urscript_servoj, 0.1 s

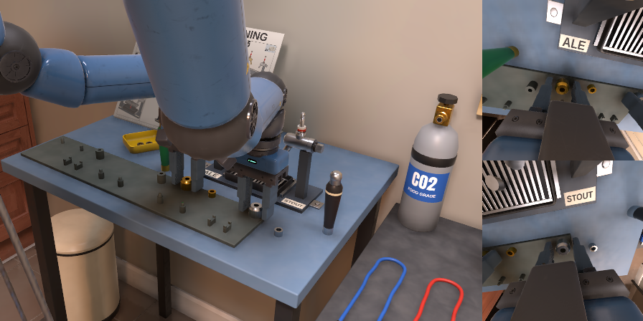R joints -19 21 60 0 -82 18, 531 -64 865, 0 0 -100, 0 -100 0, 40. L joints -14 20 63 0 -83 15, 534 100 865, 0 0 -100, 1 -100 0, 40. Torso joints 831. Base. Camera -143 -435 1360, 76 46 -46, 54 -84 4
servoj([-0.3242, 0.3738, 1.0519, -0.0010, -1.4256, 0.3204]) # right
rq_move(147) # right
servoj([-0.2501, 0.3474, 1.0929, 0.0009, -1.4415, 0.2567]) # left
rq_move(147) # left
set_torso([0.831])
set_base([0.000, 0.000, 0.0000])

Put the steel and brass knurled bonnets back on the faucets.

servoj([-0.3240, 0.3740, 1.0503, -0.0009, -1.4241, 0.3202]) # right
servoj([-0.2498, 0.3459, 1.0942, 0.0010, -1.4410, 0.2564]) # left
set_base([0.000, 0.000, 0.0001])
